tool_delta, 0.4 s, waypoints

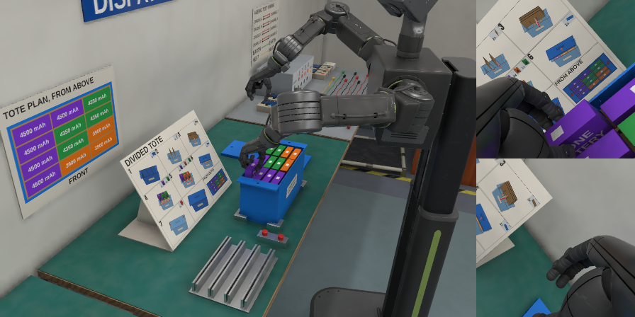R 82 536 1476, 0 100 0, -99 0 16, 36, tips 13 14 105, 19 63 106, 5 64 105, -8 34 55, -18 32 50. L 56 668 1205, -1 100 1, 91 1 -40, 17, tips 13 -25 104, 20 -54 105, 5 -54 105, -8 -34 51, -17 -32 46. Base. Camera 839, 1 47 88, 100 -2 0

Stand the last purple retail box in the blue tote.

R491498516500500489501t500500500i500500500m500500500l501500499 L500500501500500500487t500501500i500500500r500500500l500500500 B500500500
